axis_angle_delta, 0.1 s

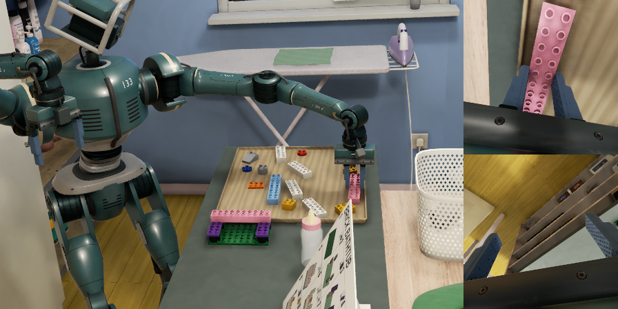R 433 -250 325, 1 0 -100, -35 94 -1, 110. L 550 548 32, 0 0 -100, -68 -74 0, 30. Base. Camera 1961 -648 945, -80 45 -40, 52 85 -7

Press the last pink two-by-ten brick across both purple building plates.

left position: 0.0 0.0 1.0; gripper: 1.9
